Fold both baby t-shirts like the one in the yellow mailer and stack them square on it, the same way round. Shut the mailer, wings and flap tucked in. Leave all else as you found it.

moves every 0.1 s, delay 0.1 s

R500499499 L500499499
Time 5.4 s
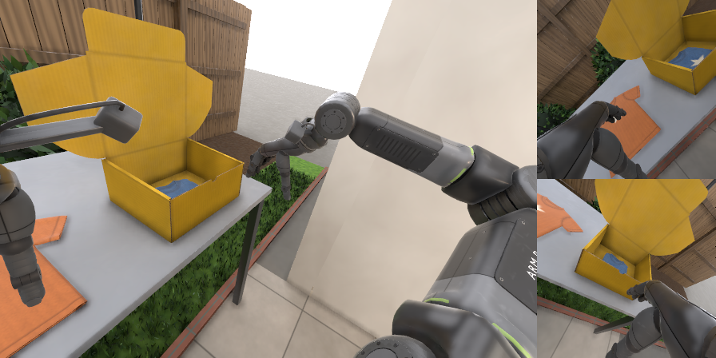C529 R512563361500600500423500564096t515488623i521606624m504606625r487607622l472604602e601526312 L443557291500600500577500436096t515512623i521394624m504394625r487393622l472396602e411516214 E449520

E509502
E532508
R500498498 E565516
E599524
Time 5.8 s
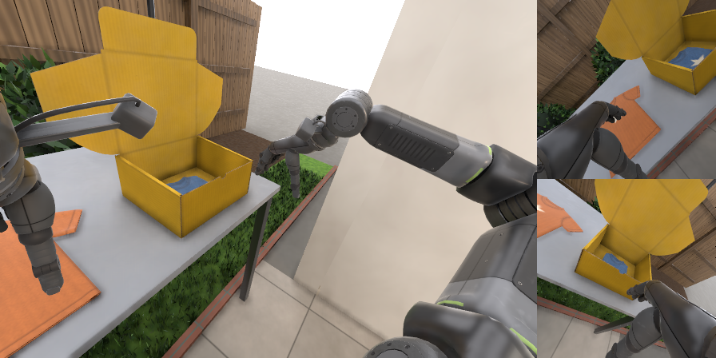C531 R521562360500600500428500569096t515488623i521606624m504606625r487607622l472604602e606526305 L447556295500600500572500431096t515512623i521394624m504394625r487393622l472396602e410516220 E453521

L500499498 E625531
E638534
E637534
E621530
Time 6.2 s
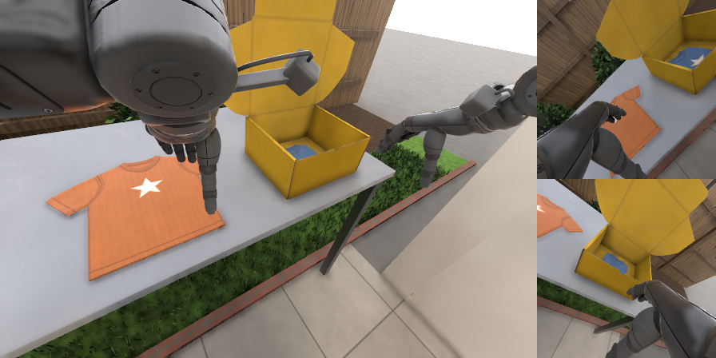C542 R584558334500600500471500596096t515488623i521606624m504606625r487607622l472604602e631522245 L487552313500600500529500404096t515512623i521394624m504394625r487393622l472396602e418511267 E483529

E592523
E556514
hold
hold
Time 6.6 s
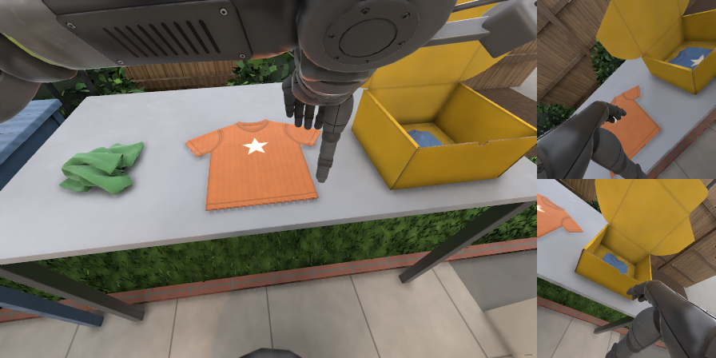C548 R617556298500600500508500600096t515488623i521606624m504606625r487607622l472604602e629519197 L519550314500600500492500400096t515512623i521394624m504394625r487393622l472396602e438509295 E505534

hold
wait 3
L499498499
R499495498 L499495498
R499489498501500500500e504500500 L499489497501500500500e503500502
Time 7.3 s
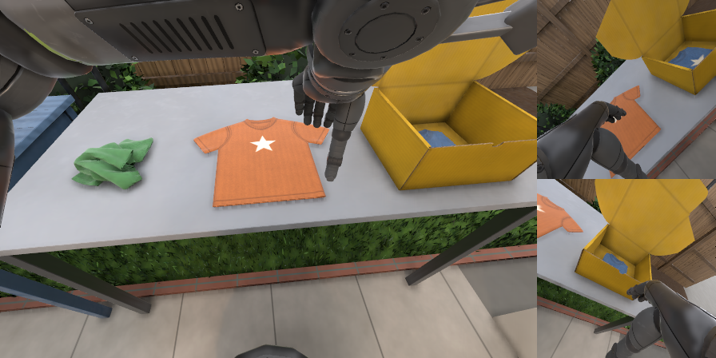C549 R618556296500600500510500600096t515488623i521606624m504606625r487607622l472604602e628519195 L521550313500600500490500400096t515512623i521394624m504394625r487393622l472396602e439509296 E506534

R499482498e507496501 L499482497e503498501
R499476498e507490502 L499477498e502492499
R499475497e506488503 L498475498e502489497
R499472499e505487504 L498473499e503487496
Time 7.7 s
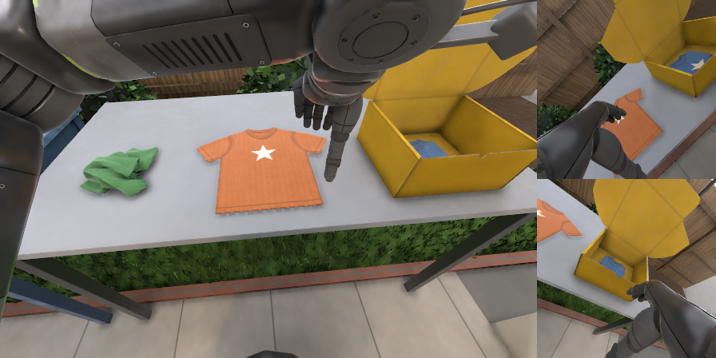C546 R618556299500600501510499600096t515488623i521606624m504606625r487607622l472604602e630524199 L521550317500600501490501400096t515512623i521394624m504394625r487393622l472396602e440515301 E506534

R498475500e504486503 L499476500e503487496
R499480500e503485501 L499480500e502487496
R499480500e502483500 L499481499e501486495
R499480499e501482499 L499480499e501486495
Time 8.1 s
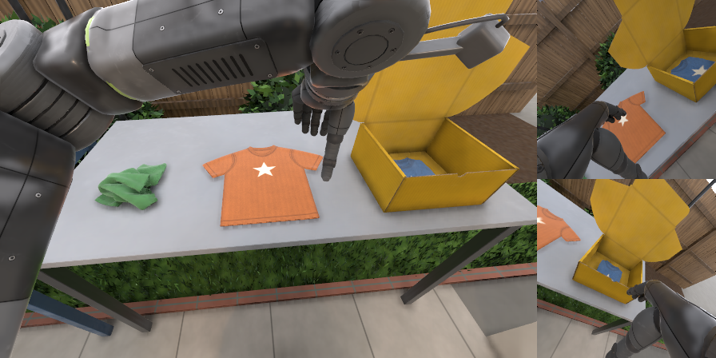C544 R619557305500600501510500600096t515488623i521606624m504606625r487607622l472604602e632528206 L522551322500600500490500400096t515512623i521394624m504394625r487393622l472396602e442519305 E506534

R498480499e501482499 L499481499e502487496
R499481500e501481499 L499482499e501487496
R499479500e500478499 L499480500e502485496
R499479500e500477498 L499479500e502485496
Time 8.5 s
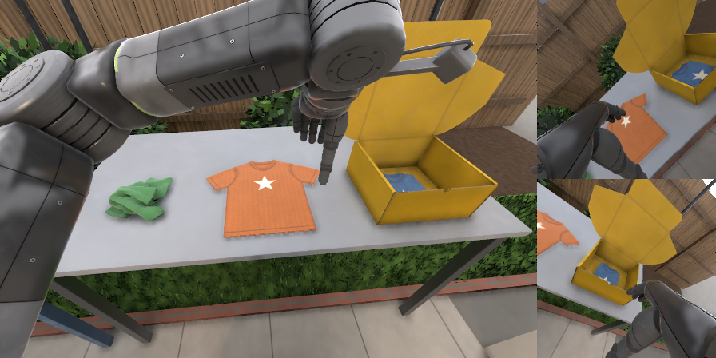C541 R620559311500600500510500600096t515488623i521606624m504606625r487607622l472604602e633530212 L522553329500600500490500400096t515512623i521394624m504394625r487393622l472396602e443524309 E506534

R498478500e499475498 L499479499e502485496
R499480500e499476498 L499481499e502486496
R499479500e499477498 L498480500e502486497
R499480500e500478498 L498480500e502486497
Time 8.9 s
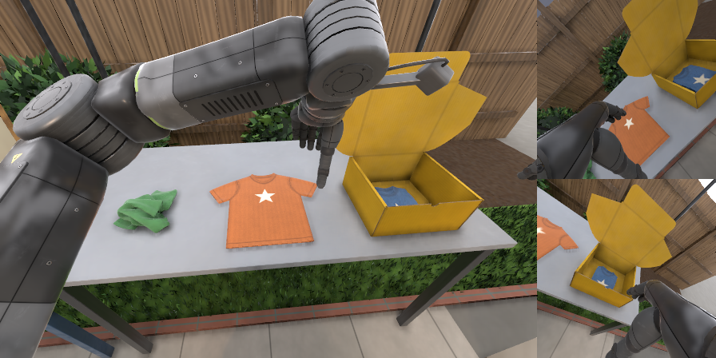C539 R620561316500600500510500600096t515488623i521606624m504606625r487607622l472604602e633529217 L523555334500600500490500400096t515512623i521394624m504394625r487393622l472396602e444528312 E506534

R498480500e499476498 L499480500e502486497
R499481500e499476499 L499481500e503487497
R499479500e499477499 L499481500e503488498
R499479500e500478500 L499481500e504488498
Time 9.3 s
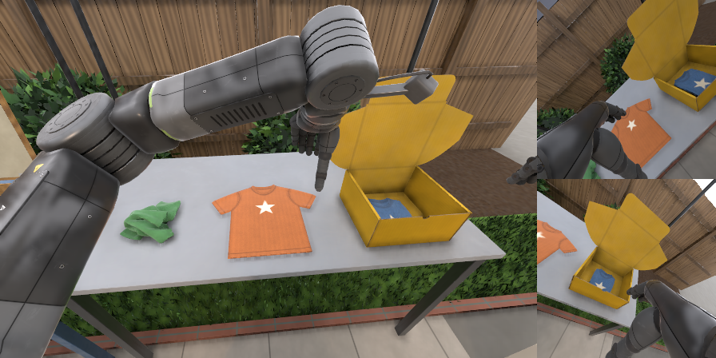C537 R621563320500600500510500600096t515488623i521606624m504606625r487607622l472604602e633529220 L523557338500600501490500400096t515512623i521394624m504394625r487393622l472396602e445532315 E506534

R499481500e500478500 L499481500e504489499
R499483500e500479500 L499483500e504491499
R499488500e501485500 L498488500e504497500
R498494500499500500500e501493501 L498494500499500500500e505504501
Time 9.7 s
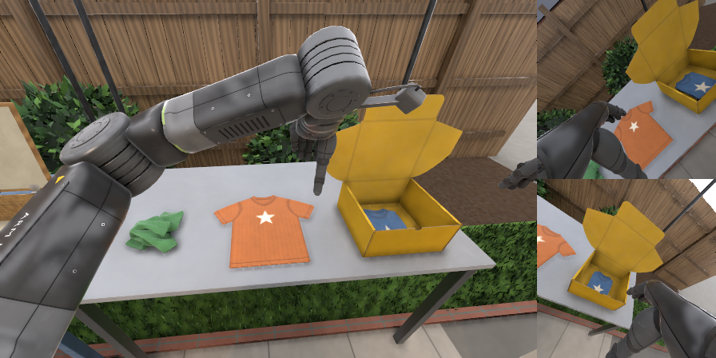C535 R621565323500600500510500600096t515488623i521606624m504606625r487607622l472604602e633528223 L524559341500600501490501400096t515512623i521394624m504394625r487393622l472396602e446537318 E506534

L499498500e505505501
hold
R499497499
hold
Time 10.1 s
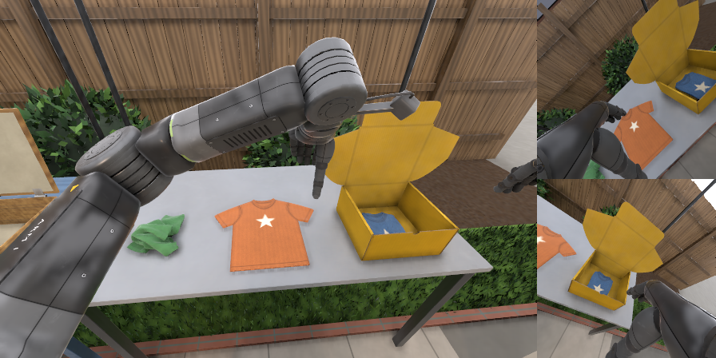C535 R621567324500600499510501600096t515488623i521606624m504606625r487607622l472604602e633529224 L524561342500600500490499400096t515512623i521394624m504394625r487393622l472396602e447541318 E506534

hold
B504500502
B513499507
B525498513
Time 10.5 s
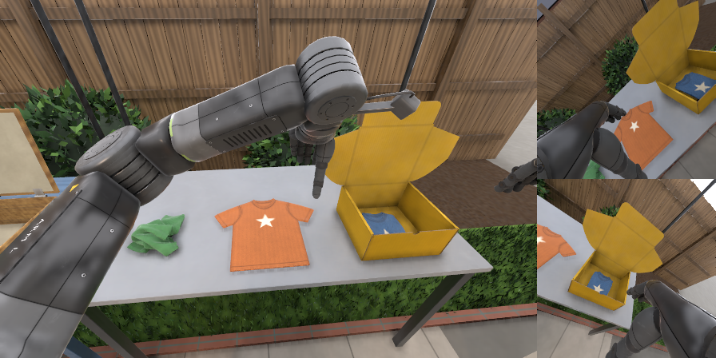C535 R621566324500600500510500600096t515488623i521606624m504606625r487607622l472604602e633529225 L524560342500600500490500400096t515512623i521394624m504394625r487393622l472396602e447541319 E506534

B537498520
B547498525
B553498528
B555498529
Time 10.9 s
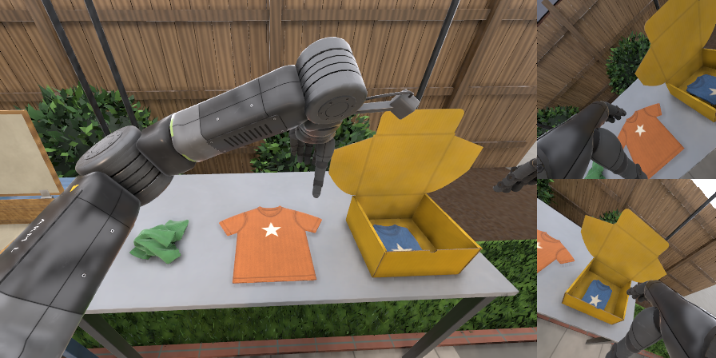C535 R621566325499600500510500600096t515488623i521606624m504606625r487607622l472604602e633529231 L524560343500600500490500400096t515512623i521394624m504394625r487393622l472396602e447541323 E506534

B555498529
B550498526
B543498523
B534499518
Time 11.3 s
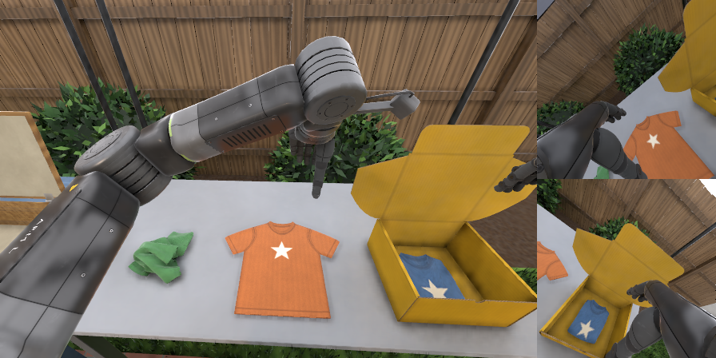C535 R621567324500600499510501600096t515488623i521606624m504606625r487607622l472604602e633529223 L523561342500600499490499400096t515512623i521394624m504394625r487393622l472396602e447541318 E506534

B522499512
hold
hold
hold
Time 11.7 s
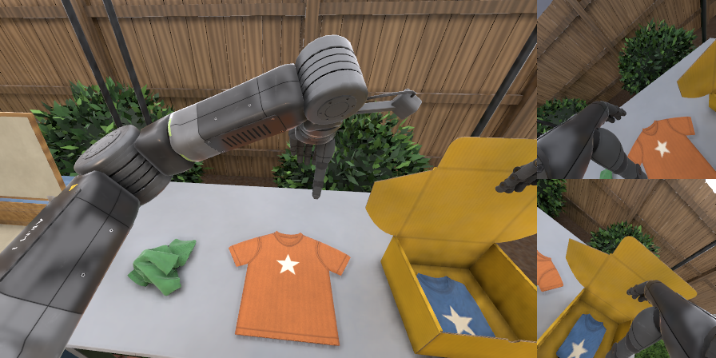C536 R621567323500600499510501600096t515488623i521606624m504606625r487607622l472604602e633530221 L523561341500600499490499400096t515512623i521394624m504394625r487393622l472396602e447541316 E506534

hold
hold
hold
hold
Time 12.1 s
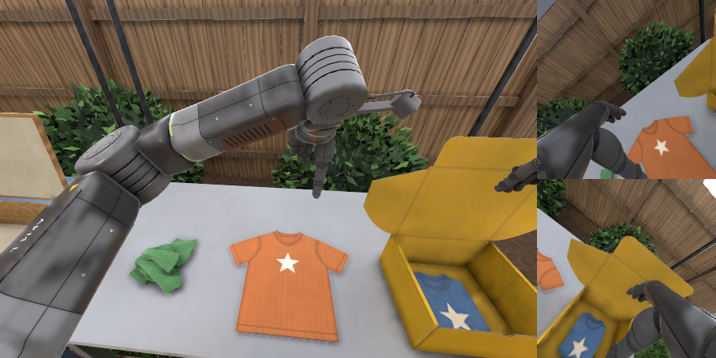C535 R621566324500600500510500600096t515488623i521606624m504606625r487607622l472604602e633529225 L524560342500600500490500400096t515512623i521394624m504394625r487393622l472396602e447541319 E506534

hold
hold
E499502
E495518
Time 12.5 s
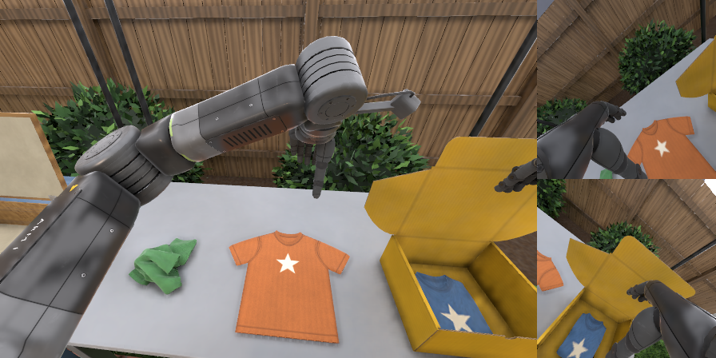C535 R621566324500600500510501600096t515488623i521606624m504606625r487607622l472604602e633529224 L524560342500600500490500400096t515512623i521394624m504394625r487393622l472396602e447541318 E506534

E487545
E481569
E479575
E484558
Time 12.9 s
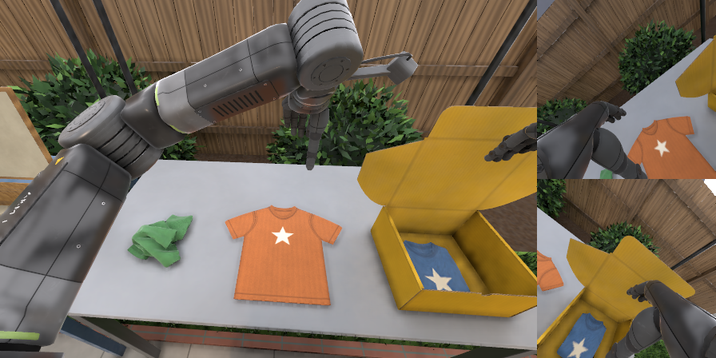C541 R618564329500600500507500600096t515488623i521606624m504606625r487607622l472604602e633527229 L520558344500600500493500400096t515512623i521394624m504394625r487393622l472396602e444539318 E504540

hold
hold
hold
hold
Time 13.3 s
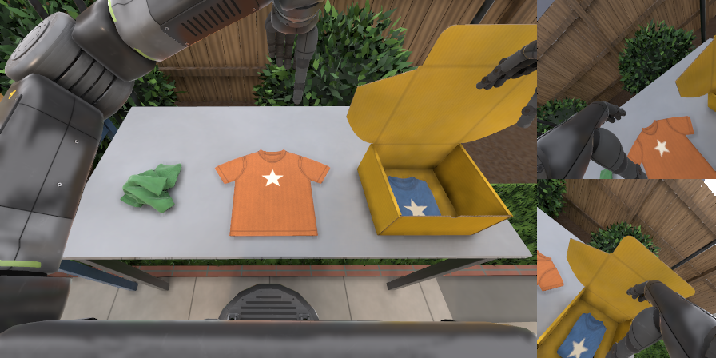C555 R611560340500600500500500600096t515488623i521606624m504606625r487607622l472604602e633522241 L513554348500600500500500400096t515512623i521394624m504394625r487393622l472396602e439534318 E500554

hold
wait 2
Re503509502
Re505518506
Re506523507
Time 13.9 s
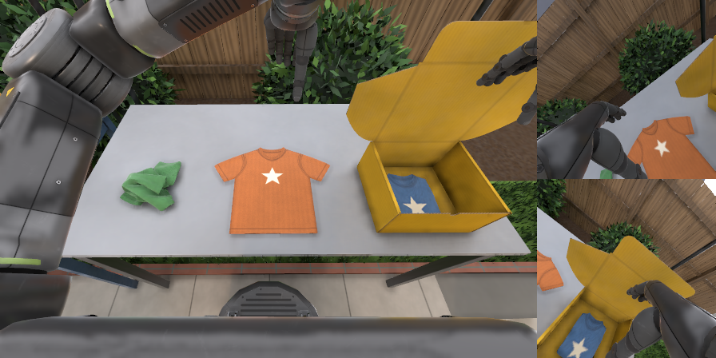C555 R611560340500600500500500600096t515488623i521606624m504606625r487607622l472604602e633523242 L513554348500600500500500400096t515512623i521394624m504394625r487393622l472396602e439534318 E500554

Re505522507
Re504519505
Re503517505
Re502514505
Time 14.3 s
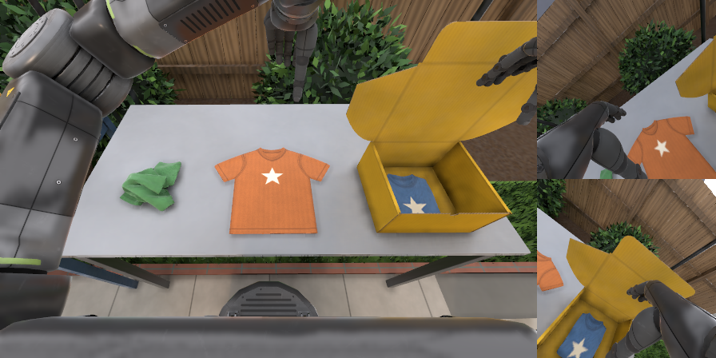C555 R611560340500600500500500600096t515488623i521606624m504606625r487607622l472604602e635532244 L513554348500600500500500400096t515512623i521394624m504394625r487393622l472396602e438534318 E500554

hold
Re501509504
hold
Re501509503
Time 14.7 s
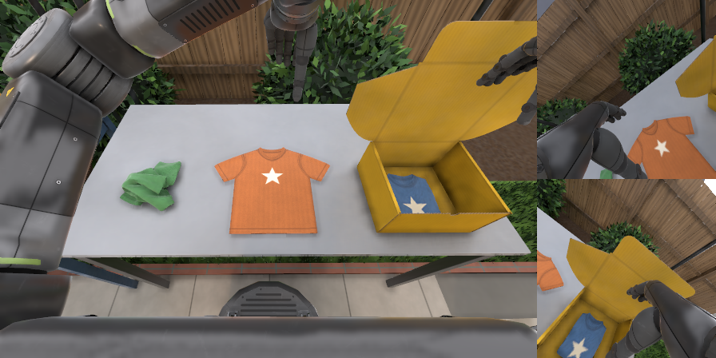C555 R611559340500600500500500600096t515488623i521606624m504606625r487607622l472604602e636536246 L513554348500600500500500400096t515512623i521394624m504394625r487393622l472396602e438534318 E500554

hold
Re501508503
hold
Re501507503
